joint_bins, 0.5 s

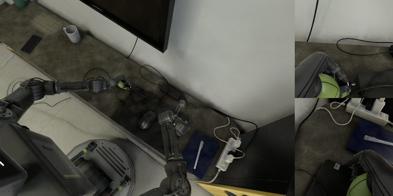R joints 56 26 -80 73 32 -81 145, 576 -194 26, 31 26 -91, 13 -97 -23, 51, tips 15 2 124, 15 91 126, 6 44 74, -10 40 66, -21 39 59. L joints 27 40 -54 86 12 -30 99, 550 179 16, 27 -58 -77, -90 -43 0, 0, tips 13 -36 125, 16 -55 126, 7 -45 62, -11 -43 56, -22 -42 51. Torso joints 228. Camera 257 -230 1029, 28 25 -93, 67 -74 0

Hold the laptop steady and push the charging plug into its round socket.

128 128 128 128 128 128 128 94 128 128 128 128 128 128 128 128 128 128 128 128 128 128 128 122 121 136 132 115 114 137 1 128 128 128 128 128 128 128 128 128 128 128 128 128 128 128 128
